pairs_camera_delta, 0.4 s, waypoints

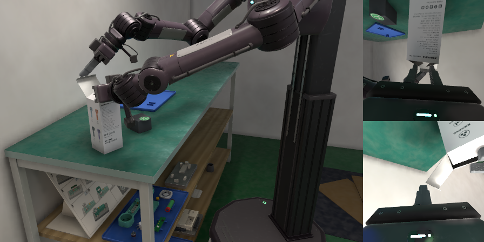R -315 -152 1038, -68 73 7, 29 36 -89, 0. L -231 -88 964, -52 -7 85, -84 20 -50, 30. Base. Camera 473, 0 -93 -38

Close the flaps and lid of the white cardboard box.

R: position x=+16 y=-1 z=-16 rotation rx=-0.1 ry=+0.6 rz=-0.2 grip=+1 | L: position x=+0 y=+8 z=+3 rotation rx=+0.1 ry=+0.2 rz=+0.1 grip=+1 | base forward=+0 left=+0 turn_left=+0.0
